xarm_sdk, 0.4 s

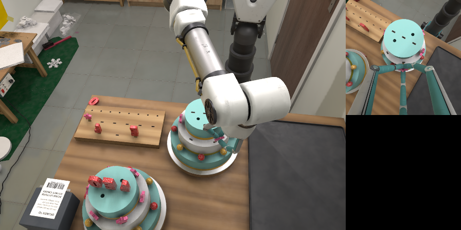R 622 -29 1006, -28 -22 -93, -16 97 -18, 2, tips 0 -6 198, 4 2 198, -11 5 198. Base. Camera 1036 -24 1638, -58 -19 -79, -27 96 -4
arm.set_servo_cartesian([622.2, -28.9, 1005.6, -169.1, -18.2, -173.8])
arm.set_gripper_position(10)
arm.move_thumb(0.0, -5.6, 198.2)
arm.move_index(3.9, 2.2, 198.4)
arm.move_middle(-11.0, 5.5, 198.3)
base.move(0.0, 0.0, 0.0)

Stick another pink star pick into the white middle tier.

arm.set_servo_cartesian([618.1, -30.5, 999.5, -169.1, -18.3, -171.4])
arm.set_gripper_position(0)
arm.move_thumb(0.0, 1.9, 195.5)
arm.move_index(-6.4, -3.8, 194.0)
arm.move_middle(-0.7, 0.0, 194.5)
base.move(0.0, -0.1, 0.0)
